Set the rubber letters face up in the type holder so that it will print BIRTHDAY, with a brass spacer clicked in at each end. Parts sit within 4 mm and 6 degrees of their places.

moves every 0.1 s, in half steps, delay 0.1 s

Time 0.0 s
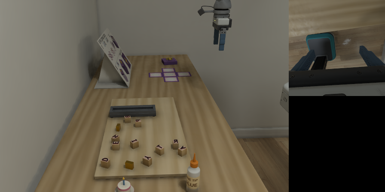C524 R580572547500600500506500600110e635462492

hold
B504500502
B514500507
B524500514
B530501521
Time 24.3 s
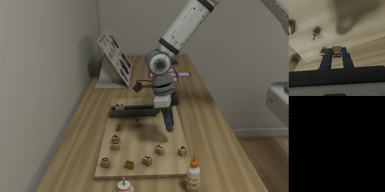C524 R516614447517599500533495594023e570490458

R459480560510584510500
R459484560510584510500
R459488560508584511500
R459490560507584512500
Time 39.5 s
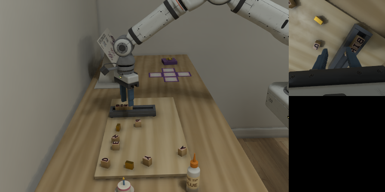C524 R478613489500600500437500578044e558507481

R485498438499416498500
R485500438499416498500
R484502436498416501500
R485504438498418501500
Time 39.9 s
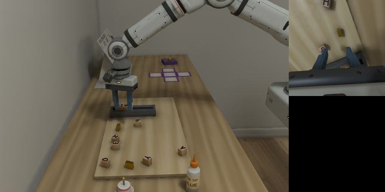C524 R474612476500600500404500528044e556509474

R485506438500418500500
R485510438500416500500
R484514436500416500500
R487518437498418501500
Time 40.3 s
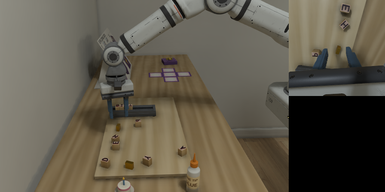C524 R471614463500600500405500468044e554513468

R486524444498426501500
R488528452498436501500
R493530465500454500500
R496526480500474500500
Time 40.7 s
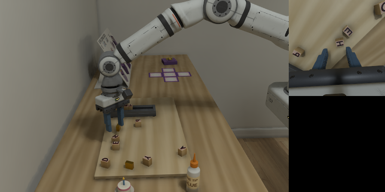C524 R469619452500600500433500426044e552519461

R498520492500488500500
hold
hold
hold
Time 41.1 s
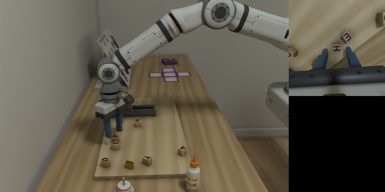C524 R468623450501600500439500421044e550522460

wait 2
R500502500
R500506500
R500510500
R500512500
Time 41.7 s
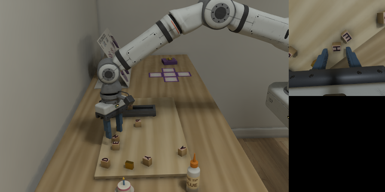C524 R468624450500600500439500421044e550523460

R500512500
R503512501
R503512501
R500510500
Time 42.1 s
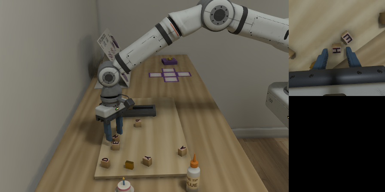C524 R468626450500600500439500421044e550524460

R500510500
R500510500
hold
hold
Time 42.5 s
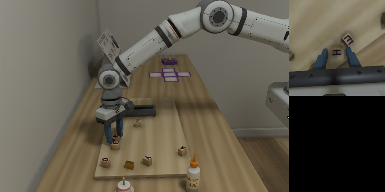C524 R468629450501600500439500421044e549525460

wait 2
R500500500501500502472
hold
R502500499500500500500
hold
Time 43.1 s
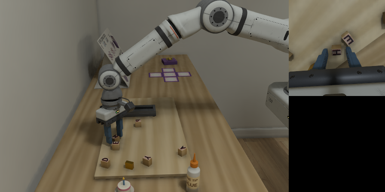C524 R468629450500600500439500421039e549525460

hold
hold
R500498500
R500488500
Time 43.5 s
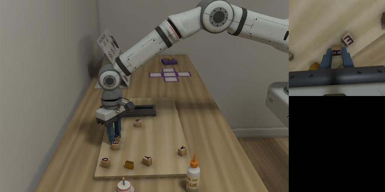C524 R468629450500600500439500421023e549525460

R500474500500500500490
R504454507500510500500
R508436519500524500500
R513434536500546500500
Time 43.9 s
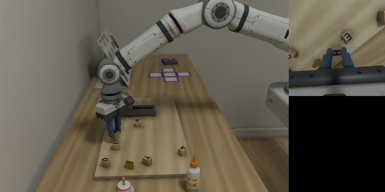C524 R469622451500600500435500424023e550522460

R518448551500566500500
R519464562500578500500
R520474564500582500500
R522480563500584500500
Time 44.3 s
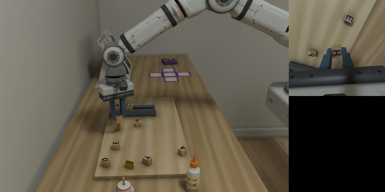C524 R472612462500600500407500463023e555512465

R521484561500584500500
R521490561500582500500
R522494563502582499500
R522496563502584499500
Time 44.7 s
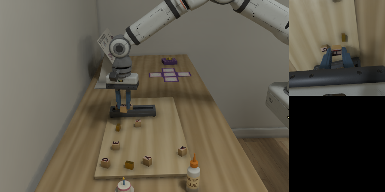C524 R477609475499600500402500522023e558506472

R520496564500584500500
R522500563500582500500
R522502563500582500500
R521508561500582500500
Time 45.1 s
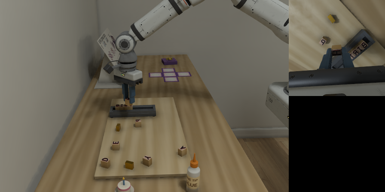C524 R481609488500600500432500574023e560503479

R521512561500582500500
R520518555500572500500
R515522546500560500500
R510524531500544500500
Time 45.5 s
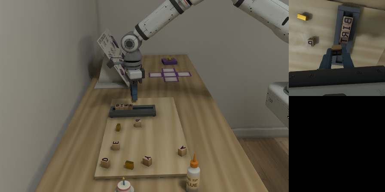C524 R485612500500600500481500598023e562502486

R505524518500526500500
R504516507502512499500
hold
R500500500500500500500
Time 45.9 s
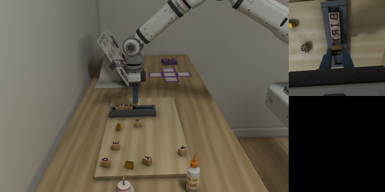C524 R486616504500600500498500600023e561504488

R500500500
hold
R501504502
R501506502
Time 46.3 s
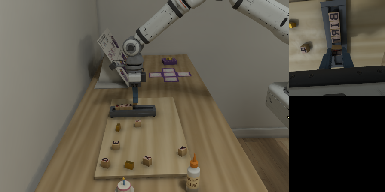C524 R486616504500600500498500600023e561504488

R500510500
R500512500
R500512500
R500510500
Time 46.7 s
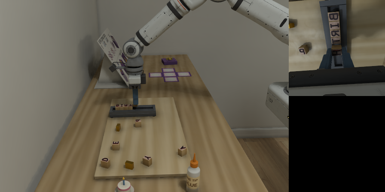C524 R486619504500600500498500600023e560506488

R500510500
R500510500
R498512501
R498512501
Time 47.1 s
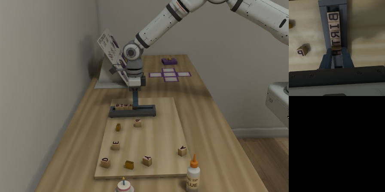C524 R486621504500600500498500600023e559507489

R497512499
R497510499
R498510501
R500508500
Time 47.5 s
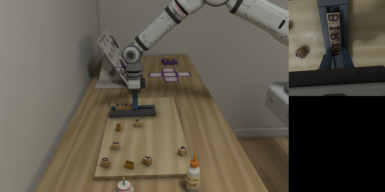C524 R485624504500600500498500600023e558509489

hold
hold
R500502500500500500521
hold
hold
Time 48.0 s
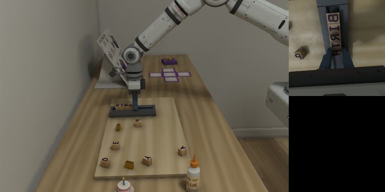C524 R485624504500600500498500600023e558509489

hold
hold
hold
R500496500
R500482500
